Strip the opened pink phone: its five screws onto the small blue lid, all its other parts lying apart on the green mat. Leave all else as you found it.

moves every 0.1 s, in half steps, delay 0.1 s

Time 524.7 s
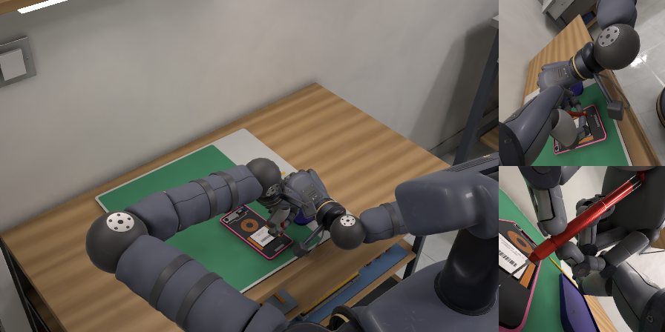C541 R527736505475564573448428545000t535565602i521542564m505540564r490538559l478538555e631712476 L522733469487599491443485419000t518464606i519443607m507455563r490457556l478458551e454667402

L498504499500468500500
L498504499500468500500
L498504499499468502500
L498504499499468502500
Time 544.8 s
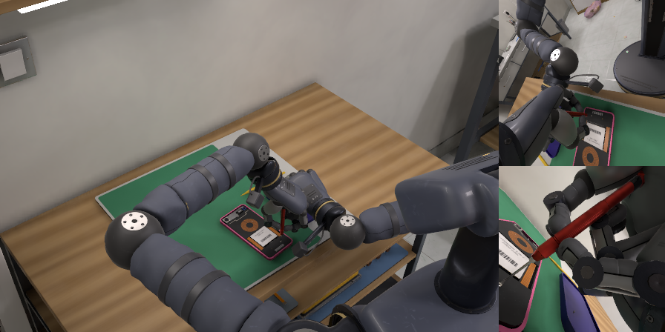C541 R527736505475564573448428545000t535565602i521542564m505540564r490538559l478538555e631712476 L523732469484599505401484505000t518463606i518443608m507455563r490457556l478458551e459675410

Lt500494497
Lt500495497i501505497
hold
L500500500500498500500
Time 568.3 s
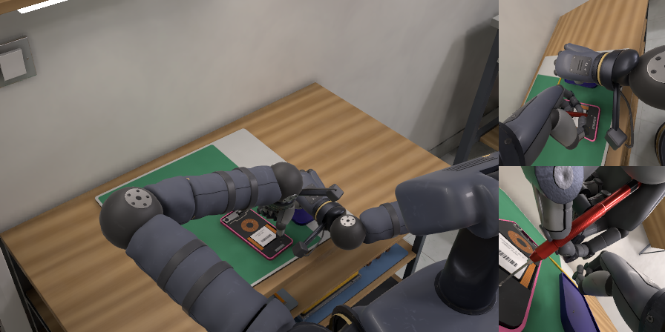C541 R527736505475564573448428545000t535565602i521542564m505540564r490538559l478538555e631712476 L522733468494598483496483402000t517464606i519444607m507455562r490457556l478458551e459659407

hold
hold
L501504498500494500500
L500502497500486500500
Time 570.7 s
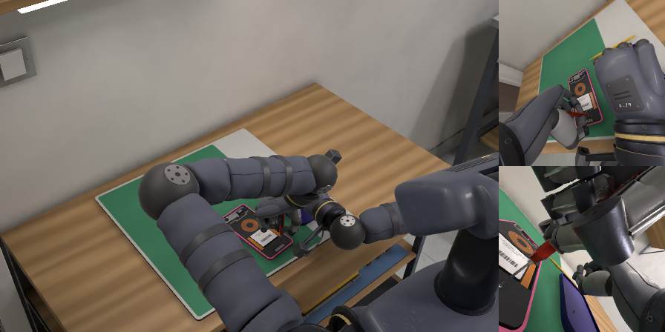C541 R527736505475564573448428545000t535565602i521542564m505540564r490538559l478538555e631712476 L522733467512598487584483449000t517464606i519444607m507455562r490457556l478458551e472657419

L501504498499472502500
L501504498500470500500e515498510
L501504498498470499500
L500504500498472499500
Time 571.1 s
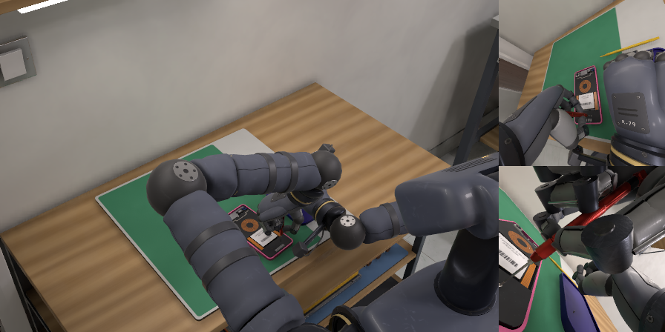C541 R527736505475564573448428545000t535565602i521542564m505540564r490538559l478538555e631712476 L523733467515598490593483468000t517464606i519444607m507455562r490457556l478458551e475657421

L502504501500472500500
L503504500500470500500
L501504498499470502500
L501504498497472500500
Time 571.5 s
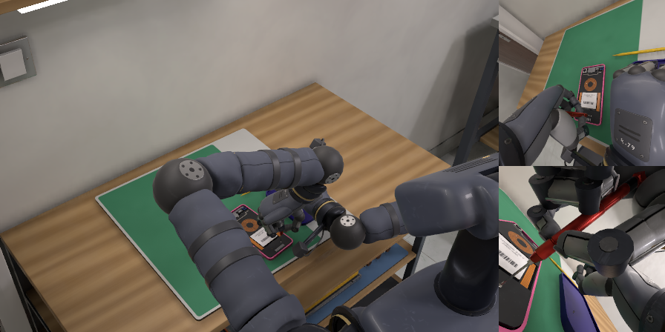C541 R527736505475564573448428545000t535565602i521542564m505540564r490538559l478538555e631712476 L523733467517598494598483489000t517464606i519444607m507455562r490457556l478458551e477658423

L503504500498472499500
L503504500500472500500
L501504498500478500500
L500504500500486500500
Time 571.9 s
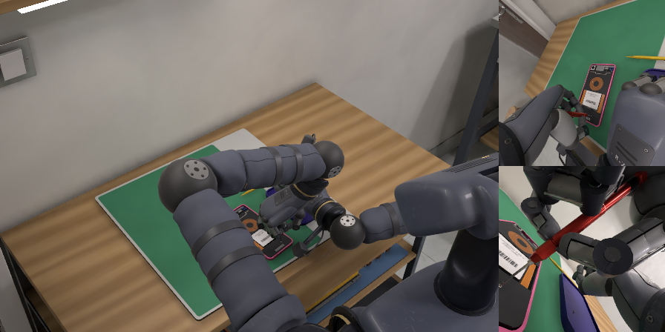C541 R527736505475564573448428545000t535565602i521542564m505540564r490538559l478538555e631712476 L523733467517598497598483510000t517464606i519444607m507455562r490457556l478458551e479660425

L500504500498492499500
hold
hold
hold
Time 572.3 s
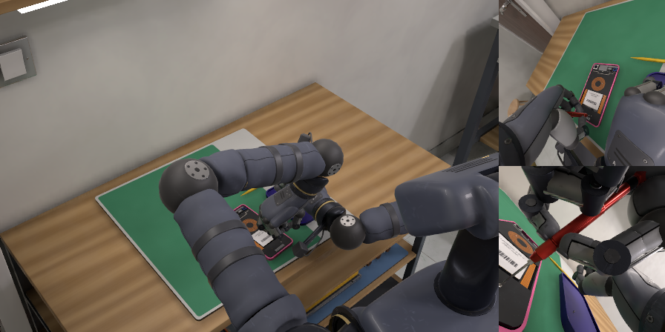C541 R527736505475564573448428545000t535565602i521542564m505540564r490538559l478538555e631712476 L523733467518598498597482515000t517464606i519444607m507455562r490457556l478458551e479660425

L500498500
L500494500500502500500
L500494500499514502500t502492496i501505498
L501494498499532502500t502493496i501504498e497486495
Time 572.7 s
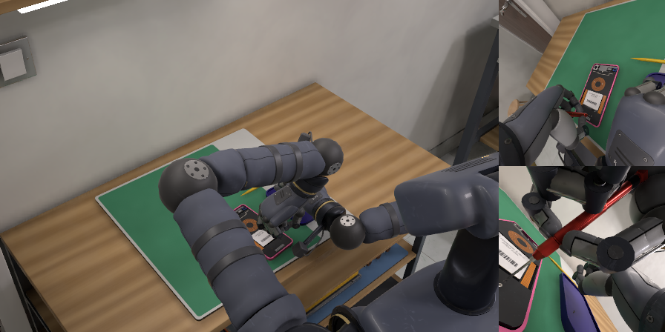C541 R527736505475564573448428545000t535565602i521542564m505540564r490538559l478538555e631712476 L523732468518598497598483513000t517464606i518443608m507455562r490457556l478458551e479660425

L500494500502552501500
L499496502500570500500
L497498500500586500500e468490473
L497498503501594498500t501492496i501505497
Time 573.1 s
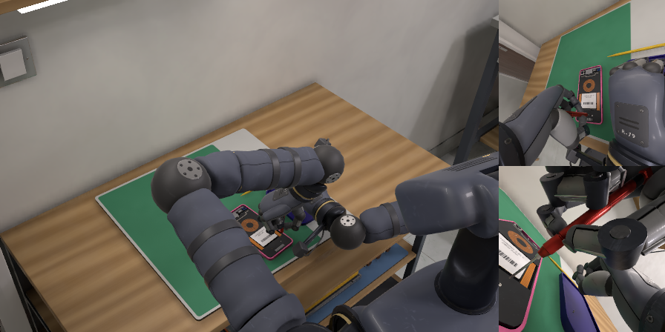C541 R527736505475564573448428545000t535565602i521542564m505540564r490538559l478538555e631712476 L523731467514598490594483470000t518464606i519443608m507455562r490457556l478458551e477657423

L497498503500598500500i501506497e457492461
L499498502500598500500t501491495i501507497
L502500501500598500500
L500500503500598500500e453512456
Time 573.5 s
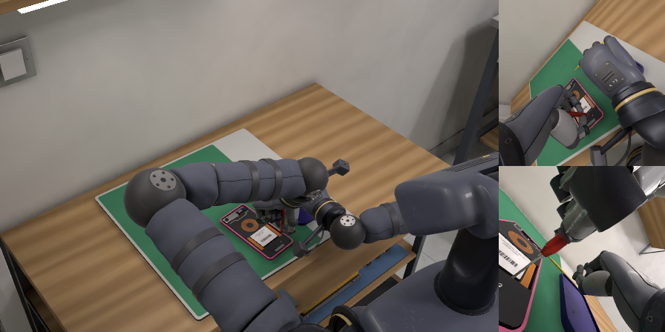C541 R527736505475564573448428545000t535565602i521542564m505540564r490538559l478538555e631712476 L522731468504598483549483415000t518463606i519443608m507455562r490457556l478458551e468656415

L500500503500598500500
L502500501500598500500
L502500501501596498500e470516467
L500500503501592498500
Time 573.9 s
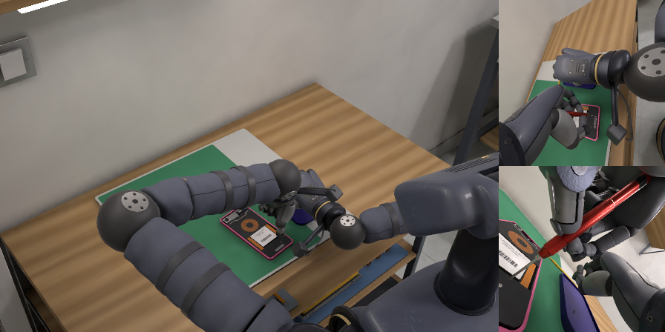C541 R527736505475564573448428545000t535565602i521542564m505540564r490538559l478538555e631712476 L522731468491598484479483404000t518463606i519443608m507455562r490457556l478458551e459660406

L500500503500590500500
L502500501500590500500
L502500501500592500500e495554509
L503500500500596500500
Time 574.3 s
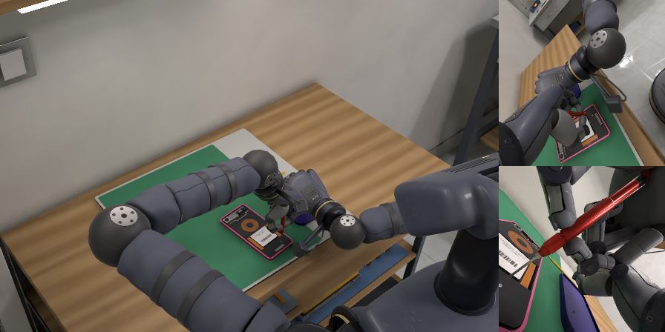C541 R527736505475564573448428545000t535565602i521542564m505540564r490538559l478538555e631712476 L522731469483598494423483439000t518463606i519443608m507455562r490457556l478458551e455665403

L504500498500592500500
L503500500500580500500
L503500500500562500500
L501502498500544500500t500492496i501506497
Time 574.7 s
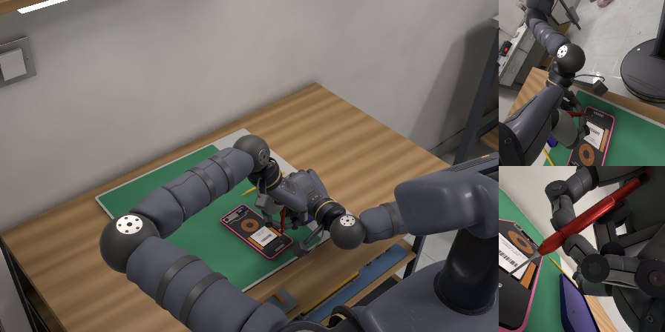C541 R527736505475564573448428545000t535565602i521542564m505540564r490538559l478538555e631712476 L523731469483598504401483496000t518463606i519443608m507455562r490457556l478458551e457675408

L501504498500526500500t500493497i501505498
hold
L500502500
L500504500500498500500i501505497
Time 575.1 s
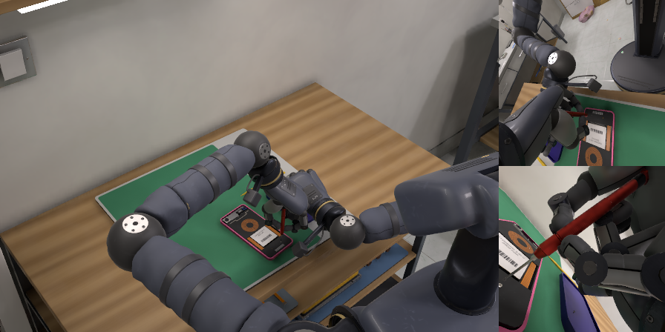C541 R527736505475564573448428545000t535565602i521542564m505540564r490538559l478538555e631712476 L523732469484599507402484512000t518463607i519443608m507455562r490457556l478458551e459677411

L500504500500494500500
L500502500500492500500
L500500500502494501500
L500498500500494500500
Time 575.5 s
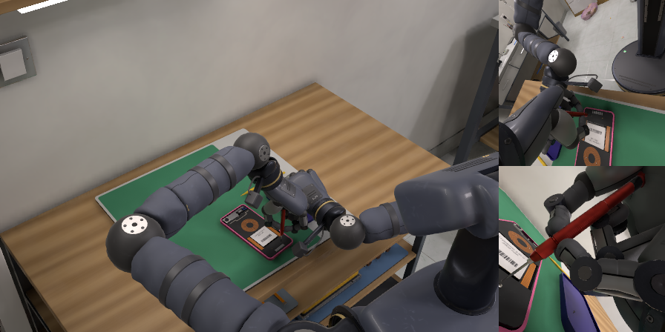C541 R527736505475564573448428545000t535565602i521542564m505540564r490538559l478538555e631712476 L523732469484599506402483508000t518463607i519443608m507455562r490457556l478458551e459677410

L500498500500494500500
hold
hold
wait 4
L500500500500498500500
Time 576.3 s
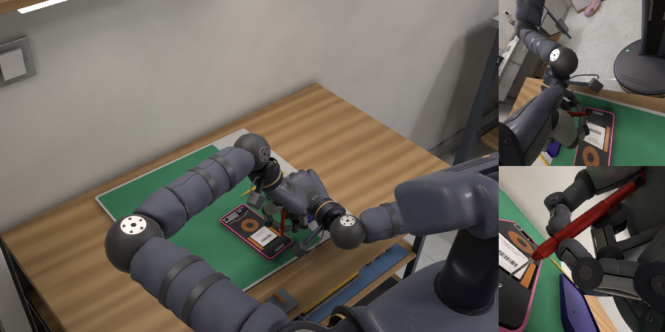C541 R527736505475564573448428545000t535565602i521542564m505540564r490538559l478538555e631712476 L523732469484598506402483505000t518463607i519443608m507455562r490457556l478458551e458677410

L502502501500496500500
L502502501500494500500
L500500500500494500500
L500500500500492500500
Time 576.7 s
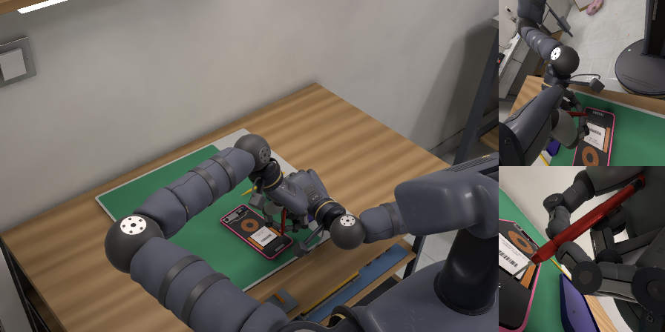C541 R527736505475564573448428545000t535565602i521542564m505540564r490538559l478538555e631712476 L523733470483598505401483502000t518463607i519443608m507455562r490457556l478458551e458677410

L500502500500492500500
L498502499500490500500e497490495
L497504500500490500500
L499504502500488500500
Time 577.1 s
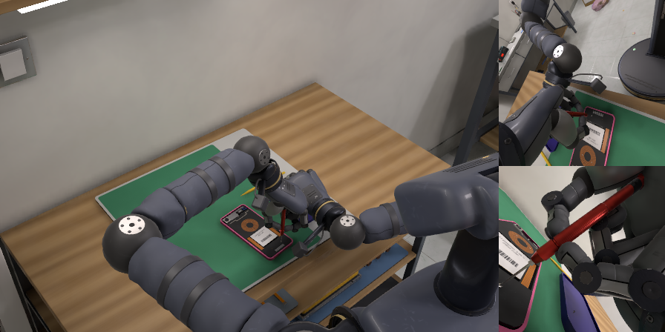C541 R527736505475564573448428545000t535565602i521542564m505540564r490538559l478538555e631712476 L523733470483598504402483495000t518463607i519443608m507455562r490457556l478458551e458676409

L497504500500486500500t501492496i501506497
L497504500500484500500t501491495i501507497
L497504500500482500500
L497504500500480500500
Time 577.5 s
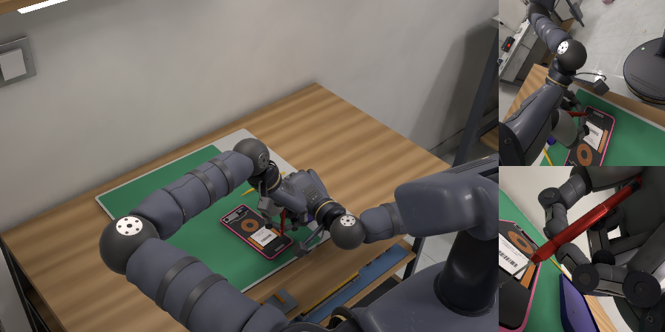C541 R527736505475564573448428545000t535565602i521542564m505540564r490538559l478538555e631712476 L523733470483598503403484485000t518463606i519443608m507455562r490457556l478458551e457675408

L497504500500478500500
L497504500500476500500
L497504500500476500500
L497504500499476502500
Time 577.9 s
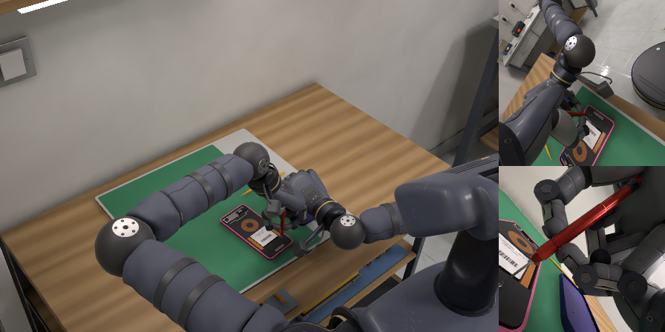C541 R527736505475564573448428545000t535565602i521542564m505540564r490538559l478538555e631712476 L522733470483599500407484468000t518463606i519443608m507455562r490457556l478458551e456674406

L498504499499476502500
L498504499500480500500
L497504500500488500500
L497504500500494500500e502494501
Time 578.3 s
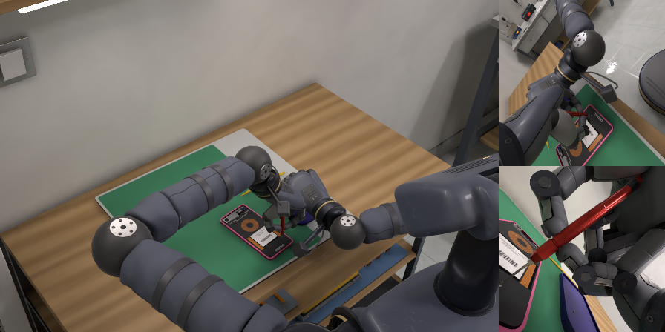C541 R527736505475564573448428545000t535565602i521542564m505540564r490538559l478538555e631712476 L522733470483599497413484454000t518463606i519443608m507455562r490457556l478458551e455673405

Le502492501
hold
L500504500
hold
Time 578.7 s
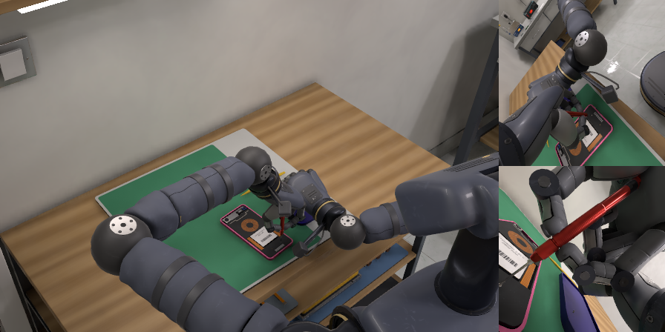C541 R527736505475564573448428545000t535565602i521542564m505540564r490538559l478538555e631712476 L522733470483599496413484453000t518463606i519443608m507455562r490457556l478458551e455671405

hold
hold
L498504499500496500500
L498504499500488500500
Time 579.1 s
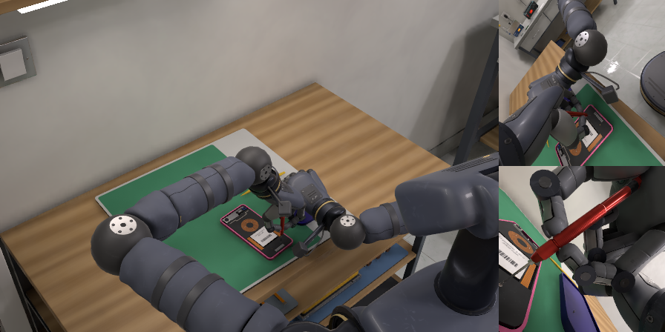C541 R527736505475564573448428545000t535565602i521542564m505540564r490538559l478538555e631712476 L522733470483599496414484452000t518463606i519443608m507455562r490457556l478458551e455671405

L498504499499482502500
L498504499499478502500
L497504500502474501500
L497504500500474500500
